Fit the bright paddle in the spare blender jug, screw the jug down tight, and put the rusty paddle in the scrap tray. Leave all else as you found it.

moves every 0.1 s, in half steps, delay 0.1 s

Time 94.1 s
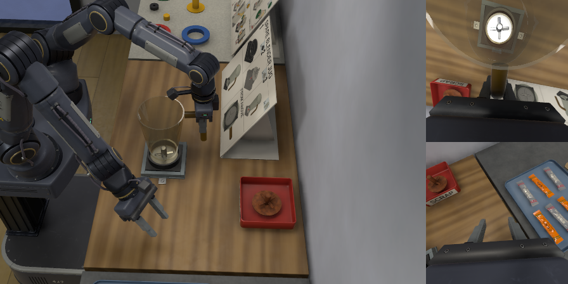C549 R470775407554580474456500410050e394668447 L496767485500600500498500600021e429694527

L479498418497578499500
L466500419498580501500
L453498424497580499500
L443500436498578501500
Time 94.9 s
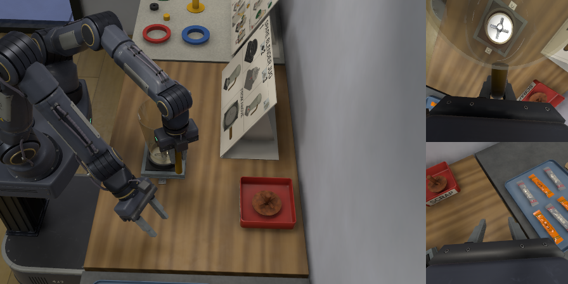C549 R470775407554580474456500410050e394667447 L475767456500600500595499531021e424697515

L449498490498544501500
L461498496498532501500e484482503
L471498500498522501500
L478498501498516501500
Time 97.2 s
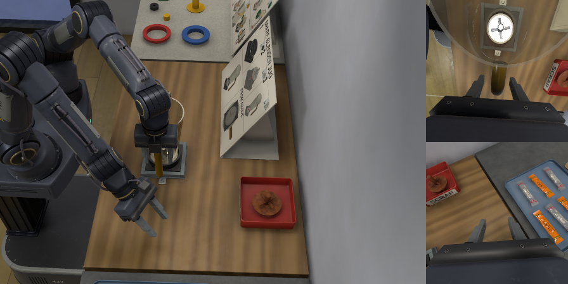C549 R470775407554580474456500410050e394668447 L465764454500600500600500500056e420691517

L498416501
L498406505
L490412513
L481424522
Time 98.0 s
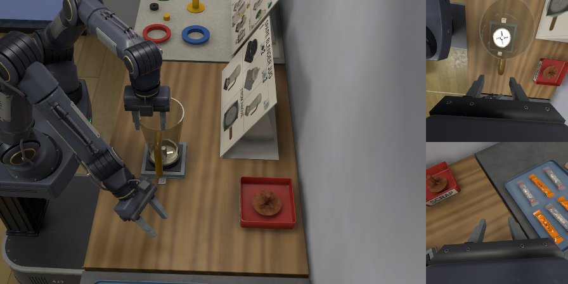C549 R470775407554580474456500410050e394668447 L461734459500600500600500500056e414684521

hold
hold
hold
hold
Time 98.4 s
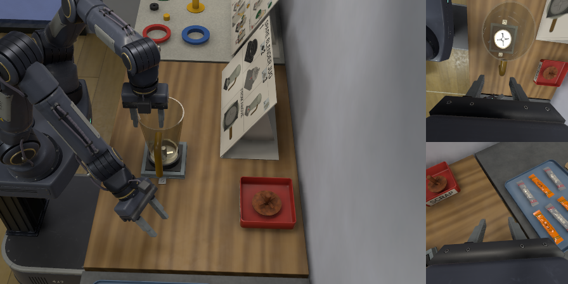C549 R470775407554580474456500410050e394668447 L460733459500600500600500500056e414683522

hold
hold
hold
hold
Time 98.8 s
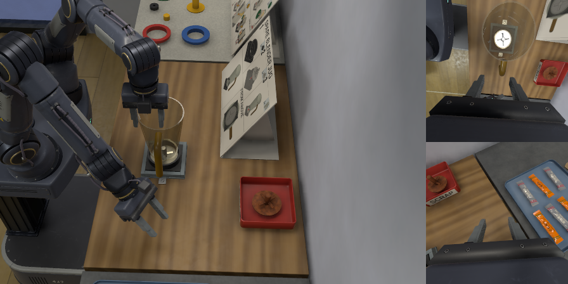C549 R470775407554580474456500410050e394668447 L460733459500600500600500500056e414683522

hold
hold
hold
hold
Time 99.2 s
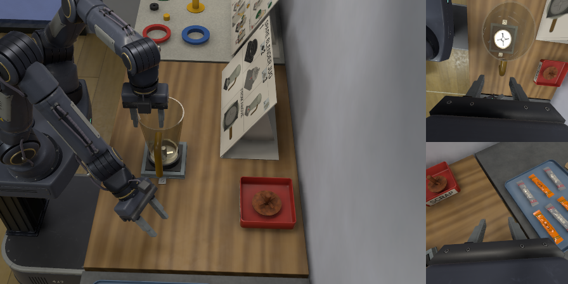C549 R470775407554580474456500410050e394668447 L460733459500600500600500500056e414683522

done
